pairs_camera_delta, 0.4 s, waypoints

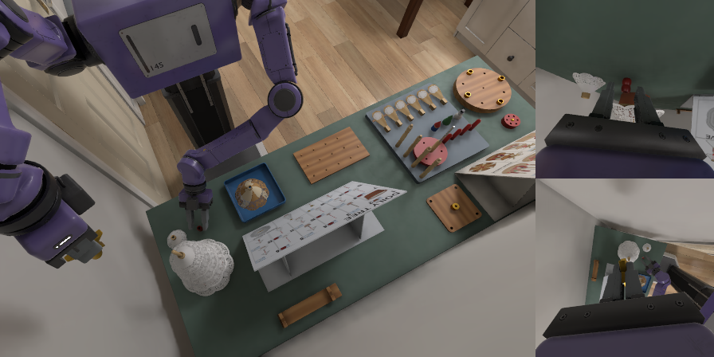R -244 90 395, -7 52 85, -77 -57 28, 10. L -227 152 973, -1 93 38, 100 5 -8, 36. Camera 973, -6 -39 -92

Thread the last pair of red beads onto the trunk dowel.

R: position x=+0 y=+1 z=+0 rotation rx=+0.1 ry=+0.3 rz=+0.1 grip=-10 | L: position x=+0 y=+13 z=+5 rotation rx=+0.1 ry=+0.1 rz=+0.3
